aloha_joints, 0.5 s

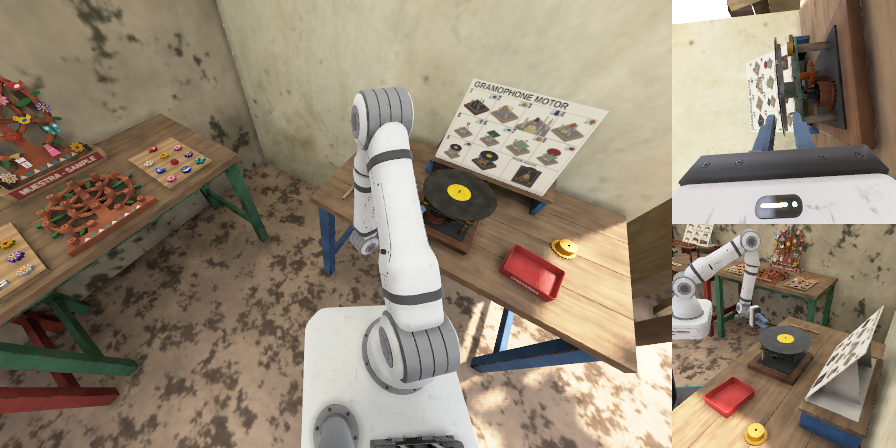R joints -9 50 140 72 -93 100, 461 -153 143, 45 -89 -1, 0 1 -100, 24. Torso joints 539. Base. Camera -4 148 740, 58 -3 -81, -4 -100 0
[-0.149, 0.877, 2.443, 1.253, -1.620, 1.745, 0.22, 0.539, 0.000, 0.000, 0.000]

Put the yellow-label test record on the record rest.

[0.005, 0.853, 2.397, 1.102, -1.611, 1.670, 0.22, 0.539, 0.000, 0.000, 0.000]
